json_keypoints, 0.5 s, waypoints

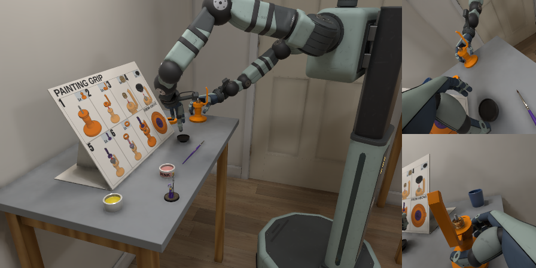R 524 208 843, -27 87 -42, 96 30 0, 48, tips 13 9 105, 18 70 106, 3 70 105, -10 70 102. L 431 417 866, -11 -10 -99, -64 77 -1, 62, tips 13 -2 104, 20 -77 105, 5 -77 105, -9 -34 55. Base. Camera -244 1151 1258, 57 -72 -40, -78 -62 0
{"right": {"points": [556.0, 104.6, 894.1, 491.3, 198.4, 843.6, 556.0, 218.5, 843.4], "thumb": [12.5, 9.3, 104.6], "index": [17.6, 69.7, 105.5], "middle": [3.4, 69.7, 105.3], "ring": [-10.4, 70.1, 102.2]}, "left": {"points": [444.3, 429.1, 984.6, 404.5, 448.6, 865.8, 457.3, 385.4, 866.2], "thumb": [12.8, -1.9, 104.5], "index": [20.1, -76.7, 105.1], "middle": [5.0, -77.0, 105.0], "ring": [-8.6, -33.8, 55.4]}, "base": [0.0, 0.0, 0.000]}

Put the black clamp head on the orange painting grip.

{"right": {"points": [556.9, 104.0, 894.5, 491.8, 197.4, 843.5, 556.8, 217.8, 843.3], "thumb": [12.7, 9.4, 104.6], "index": [17.6, 70.1, 105.5], "middle": [3.4, 69.5, 105.3], "ring": [-10.4, 69.5, 102.2]}, "left": {"points": [442.8, 426.5, 968.0, 403.1, 446.9, 849.1, 456.2, 383.3, 849.4], "thumb": [12.9, -1.3, 104.4], "index": [20.1, -76.2, 105.1], "middle": [5.0, -77.2, 105.0], "ring": [-8.6, -33.9, 54.9]}, "base": [-0.1, 0.1, 0.000]}
